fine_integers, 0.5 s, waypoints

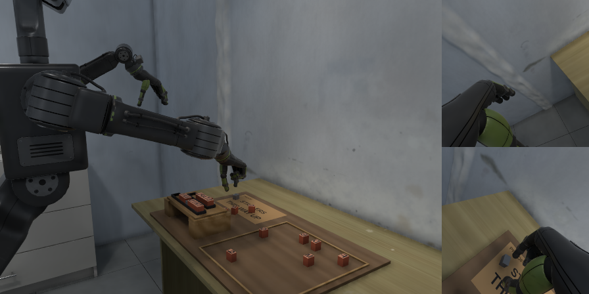R 612 59 68, 4 2 -100, 95 32 5, 20, tips 15 23 124, 15 72 125, 6 43 74, -10 40 66, -21 40 59. L 462 420 354, -1 0 -100, -100 -9 1, 96, tips 15 12 123, 21 -106 124, 4 -106 125, -13 -107 122, -28 -104 102. Base. Camera -33 -952 462, 50 84 -20, 86 -52 -1
61248,5935,6807,18158,25317,641,1984,1496,2263,12428,1538,7162,12524,649,4332,7395,-974,3985,6602,-2105,3967,5910,46206,41973,35408,23205,-21129,-102,9600,1510,1200,12309,2108,-10566,12423,400,-10620,12530,-1251,-10691,12154,-2812,-10439,10221,0,0,0

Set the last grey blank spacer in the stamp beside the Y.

63822,6721,5407,18054,25310,801,1971,1529,2402,12430,1534,7146,12521,647,4340,7413,-979,3975,6602,-2079,3964,5906,46171,41877,35442,23161,-21195,-120,9600,1510,1199,12309,2108,-10565,12424,400,-10619,12530,-1252,-10690,12154,-2812,-10438,10221,-85,-70,-2
